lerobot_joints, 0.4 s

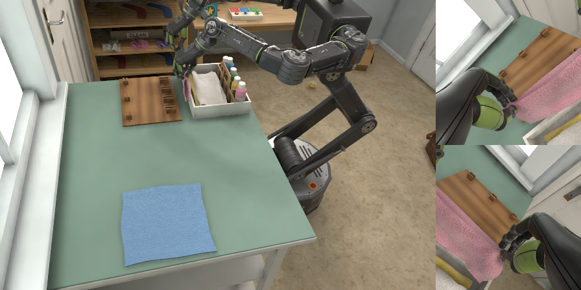R joints 88 27 -77 79 62 -74 42, 627 -100 971, -1 0 -100, 98 18 -1, 0, tips 15 42 123, 25 57 126, 4 53 125, -10 43 56, -22 42 51. L joints 94 28 -86 80 67 -70 46, 626 105 974, -1 1 -100, -99 15 1, 2, tips 17 -42 122, 24 -59 125, 6 -58 125, -10 -43 56, -22 -42 51. Torso joints 361. Base. Camera 803 1179 1682, -21 -68 -70, -97 23 7
{"right_j1.pos": 87.6, "right_j2.pos": 27.0, "right_j3.pos": -76.5, "right_j4.pos": 79.2, "right_j5.pos": 61.8, "right_j6.pos": -73.8, "right_j7.pos": 41.9, "right_grip.pos": 0, "right_thumb_x.pos": 15.2, "right_thumb_y.pos": 42.4, "right_thumb_z.pos": 123.1, "right_index_x.pos": 24.7, "right_index_y.pos": 57.3, "right_index_z.pos": 125.8, "right_middle_x.pos": 4.0, "right_middle_y.pos": 53.2, "right_middle_z.pos": 124.5, "right_ring_x.pos": -10.0, "right_ring_y.pos": 42.7, "right_ring_z.pos": 56.0, "right_little_x.pos": -21.7, "right_little_y.pos": 41.5, "right_little_z.pos": 51.1, "left_j1.pos": 93.9, "left_j2.pos": 28.1, "left_j3.pos": -86.3, "left_j4.pos": 79.7, "left_j5.pos": 66.8, "left_j6.pos": -69.9, "left_j7.pos": 46.2, "left_grip.pos": 2, "left_thumb_x.pos": 16.8, "left_thumb_y.pos": -42.1, "left_thumb_z.pos": 122.2, "left_index_x.pos": 23.9, "left_index_y.pos": -58.9, "left_index_z.pos": 125.0, "left_middle_x.pos": 5.6, "left_middle_y.pos": -58.4, "left_middle_z.pos": 124.8, "left_ring_x.pos": -10.2, "left_ring_y.pos": -42.9, "left_ring_z.pos": 55.9, "left_little_x.pos": -21.9, "left_little_y.pos": -41.6, "left_little_z.pos": 51.0, "t1.pos": 361.3, "forward.pos": 0.0, "left.pos": 0.0, "turn_left.pos": 0.0}

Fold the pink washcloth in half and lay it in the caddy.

{"right_j1.pos": 86.8, "right_j2.pos": 26.1, "right_j3.pos": -76.7, "right_j4.pos": 77.0, "right_j5.pos": 61.2, "right_j6.pos": -72.4, "right_j7.pos": 40.9, "right_grip.pos": 0, "right_thumb_x.pos": 18.5, "right_thumb_y.pos": 65.4, "right_thumb_z.pos": 112.5, "right_index_x.pos": 20.8, "right_index_y.pos": 42.2, "right_index_z.pos": 119.9, "right_middle_x.pos": 5.0, "right_middle_y.pos": 43.1, "right_middle_z.pos": 118.7, "right_ring_x.pos": -10.1, "right_ring_y.pos": 42.8, "right_ring_z.pos": 55.6, "right_little_x.pos": -21.2, "right_little_y.pos": 40.9, "right_little_z.pos": 51.4, "left_j1.pos": 92.9, "left_j2.pos": 27.3, "left_j3.pos": -86.4, "left_j4.pos": 77.5, "left_j5.pos": 66.2, "left_j6.pos": -68.6, "left_j7.pos": 45.3, "left_grip.pos": 0, "left_thumb_x.pos": 18.3, "left_thumb_y.pos": -62.7, "left_thumb_z.pos": 112.5, "left_index_x.pos": 21.7, "left_index_y.pos": -46.3, "left_index_z.pos": 120.1, "left_middle_x.pos": 5.2, "left_middle_y.pos": -46.0, "left_middle_z.pos": 118.8, "left_ring_x.pos": -10.6, "left_ring_y.pos": -42.6, "left_ring_z.pos": 56.0, "left_little_x.pos": -21.6, "left_little_y.pos": -41.5, "left_little_z.pos": 51.0, "t1.pos": 361.3, "forward.pos": 0.0, "left.pos": 0.1, "turn_left.pos": 0.0}
